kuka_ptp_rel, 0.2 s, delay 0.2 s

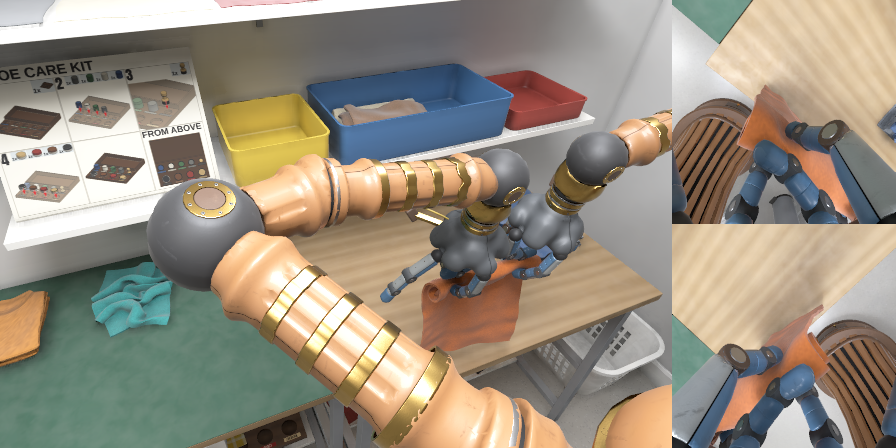R joints 39 109 -91 129 91 -74 -89, 550 -55 304, 21 6 -98, -98 0 -21, 13, tips 0 -16 180, 139 0 161, -1 17 181, 22 0 137. L joints 44 107 -89 131 91 -76 -92, 550 91 305, 21 -5 -98, 98 0 21, 13, tips 0 16 180, 139 0 161, 0 -17 181, 22 0 137. Torso joints 340. Base. Camera 79 498 920, 73 -26 -64, -33 -94 1

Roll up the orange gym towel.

R: PTP_REL {A1 0.00, A2 0.03, A3 0.02, A4 0.05, A5 0.01, A6 0.00, A7 0.06}
R: GRIP(0.5)
L: PTP_REL {A1 0.03, A2 0.02, A3 0.03, A4 0.07, A5 0.00, A6 0.01, A7 0.04}
L: GRIP(0.0)
